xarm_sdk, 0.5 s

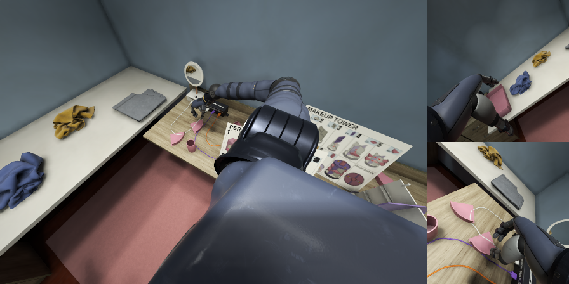R 478 -542 128, 0 0 -100, 99 11 0, 22, tips 15 28 125, 23 65 125, 6 66 125, -9 40 66, -21 39 59. L 530 330 441, 42 -4 -91, -90 8 -42, 96, tips 15 12 123, 24 -105 124, 6 -106 125, -10 -40 66, -21 -39 60. Base. Head -59 56. Camera 87 -61 752, 29 -48 -83, -86 -51 0
right.set_servo_cartesian([477.9, -542.4, 128.1, 179.9, 0.1, 96.1])
right.set_gripper_position(197)
right.move_thumb(14.6, 28.0, 124.6)
right.move_index(23.2, 64.7, 125.4)
right.move_middle(5.9, 65.7, 125.4)
right.move_ring(-9.5, 40.4, 65.7)
right.move_little(-21.2, 38.8, 59.3)
left.set_servo_cartesian([529.6, 330.0, 441.3, -155.0, 0.0, -95.3])
left.set_gripper_position(850)
left.move_thumb(15.1, 12.3, 123.0)
left.move_index(24.0, -105.4, 124.4)
left.move_middle(5.9, -106.1, 125.3)
left.move_ring(-9.8, -40.1, 66.3)
left.move_little(-21.2, -38.6, 59.6)
base.move(0.0, 0.0, 0.0)
head.move(-59.0, 55.9)

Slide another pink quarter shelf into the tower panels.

right.set_servo_cartesian([476.1, -547.2, 120.1, 179.9, -0.2, 93.7])
right.set_gripper_position(192)
right.move_index(23.1, 64.5, 125.3)
right.move_middle(5.9, 65.8, 125.4)
right.move_ring(-9.5, 40.5, 65.3)
right.move_little(-20.9, 38.9, 58.5)
left.set_servo_cartesian([529.4, 330.1, 441.3, -155.0, 0.0, -95.3])
left.move_thumb(15.0, 12.0, 123.1)
left.move_index(23.6, -105.5, 124.3)
left.move_middle(5.5, -106.2, 125.3)
left.move_ring(-10.4, -39.9, 66.7)
left.move_little(-20.6, -38.5, 60.0)
head.move(-58.9, 55.9)
